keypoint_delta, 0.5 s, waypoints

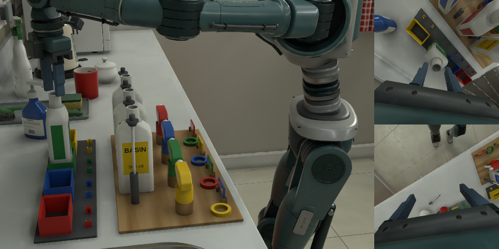R 6 251 1557, 0 100 0, -14 0 -99, 110. L -300 354 1070, -1 100 -1, 67 0 -74, 42. Base. Camera 569, 0 38 92, 100 0 0

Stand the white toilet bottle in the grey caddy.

R500500500 L549440499520500531484500473 B500500500
